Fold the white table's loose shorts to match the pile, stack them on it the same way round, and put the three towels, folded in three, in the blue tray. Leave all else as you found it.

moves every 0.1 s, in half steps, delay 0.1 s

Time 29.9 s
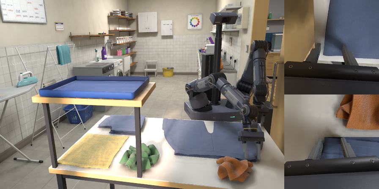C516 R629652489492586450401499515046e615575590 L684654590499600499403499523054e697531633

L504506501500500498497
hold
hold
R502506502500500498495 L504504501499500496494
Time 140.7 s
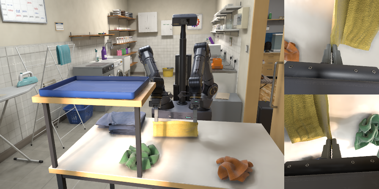C516 R518629562494593463484463409003e508535650 L574629553494593463516537591003e602531636

hold
R502502511498500502500 L504504509498500502500
R505506519496500501500 L505508517496500501500
R509510530494500501500 L505512527492500500500
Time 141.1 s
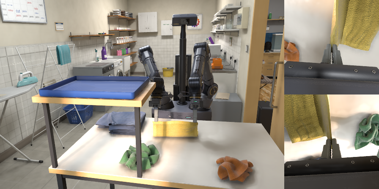C516 R518629563494593463484462409003e508535651 L574629554493593463516538591003e602531637

R509514536491500502500 L506514532492500500500
R509514540491500502500 L508518534491500502500
R509514538491500502500 L508518534491500502500
R509518536492500500500 L508520534491500502500
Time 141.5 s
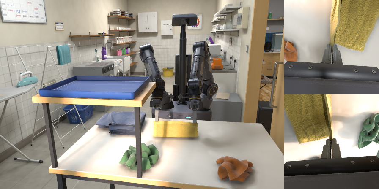C516 R520632570493590458485457411003e510532656 L575633560493590458515543589003e601530641

R509520536492500500500 L506520532492498500500
R508522534491500502500 L507522530492500500500
R506524532493500503500 L507524530494500501500
R509528530494500501500 L509526528494500501500
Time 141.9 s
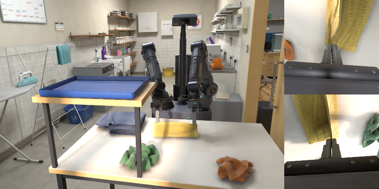C516 R521637577492587452485451414003e515529659 L576637566492587452515549586003e598529646

R507532530494500501500 L507528528494500501500
R507532526496500501500 L505528525494500501500
R508532524496500501500 L506530523
R505528519 L506528520498500502500
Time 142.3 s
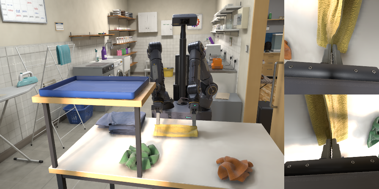C516 R523643583492585449486448416003e527529658 L577643572491585448515552584003e594530648

R504520513 L506520513
R500512508 L500512508
L499504504
hold
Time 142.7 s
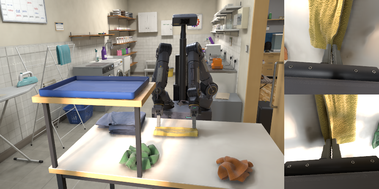C516 R523648586491585448486447416003e542531654 L578648575491585448514553583003e591532647

hold
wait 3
L500498500
hold
hold
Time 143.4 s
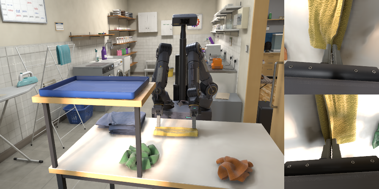C516 R523648586491585448486447416003e542531654 L578648575491585448514553583003e591532647

hold
R503502505506500499510 L499498504504502499510
R503500505511498498527 L499498504511502498527
R502498502513498498500 L499496504513504496500
R500492502514498499525e365506505 L501494504515506497526
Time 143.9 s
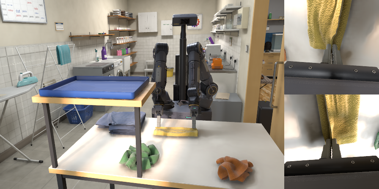C516 R524649586492587451486451414009e533530654 L578648575491587451515550585008e593532646

R500490500517498497500 L501494504517504497500
R501488496517498497503 L500494502517502497503
R507494497517498497500 L500494502517502497500
R506496499517498497503 L502494500517504495503e514502480
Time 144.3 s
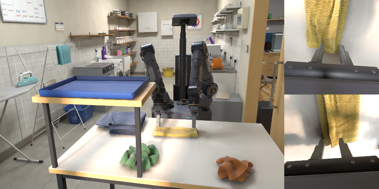C516 R523647586494592462486461409037e510532655 L578647575492592462519539590037e600530641

R506496499517498495500 L500496500517504495500
R504496499517498495500 L498496502517502497500
R504496499515498497500 L500494502515502497500
R504496501513500498500 L500494502513502498500
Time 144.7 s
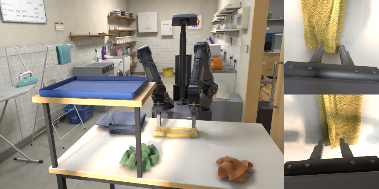C516 R524646585497596474487474404040e505535652 L578647575494596474522527594040e603531637

hold
R502498500502500500503 L502498502502500500503
hold
hold
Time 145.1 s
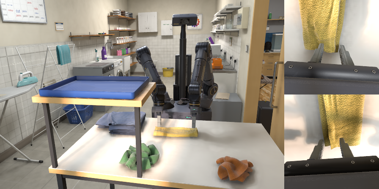C516 R525646585497598479487479403040e504536651 L578646575495598480523521595040e604531635

L500500500
hold
hold
hold
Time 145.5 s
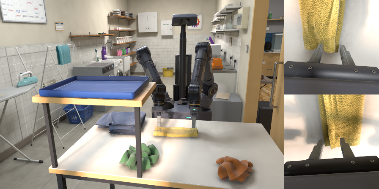C516 R525646585497598479487479403043e504536651 L578646575495598480523521595043e604531635

R504506501502500500500 L500504502502500498500
R506512501502498498500 L497512504
R506516499504498499500 L494518501504500499500
R507516497504498499500 L494518501504500499500
R509518498506498499500 L496518501504500499500
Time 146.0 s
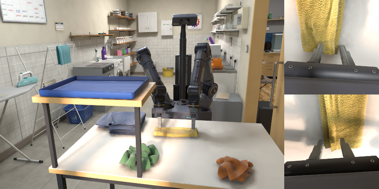C516 R525648585498598481488481403043e504537649 L577648575496598482523519595043e602532634

R508516500504496499500 L495516503504500499500
R508516500504496501500 L493516503504500499500
R506514499504498501500 L496514501504500499500
L498508502
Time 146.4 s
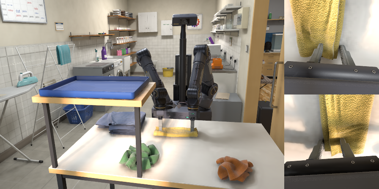C516 R527652584498599485490485402043e504540645 L575652575497599485523515596043e600535630

hold
hold
hold
R504504503500500498495 L500504502502500500495
hold
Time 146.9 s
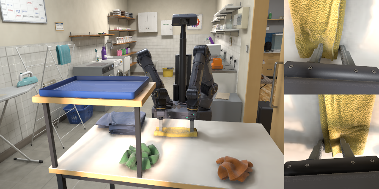C516 R527653584498599485490485402043e505540644 L575653575497599486523515596043e599535630

hold
R502504502 L501504504502500500496
R501504504502500500497
hold
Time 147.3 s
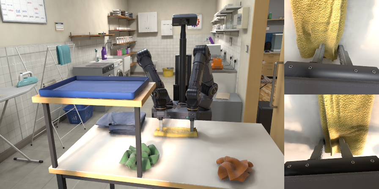C516 R527653584499599485490485402038e504540644 L575653575496599486523515596035e600535629

hold
hold
R501506506502498500495 L503504507502502498495
hold
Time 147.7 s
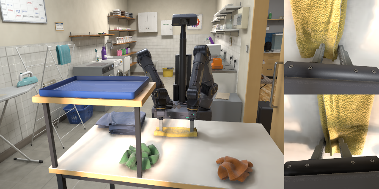C516 R527652583499599485490485402031e505540644 L575653575496599486523515596030e600535629

R501506506504500499495 L503506507502500498495
hold
R501506506
R501506506502500500500
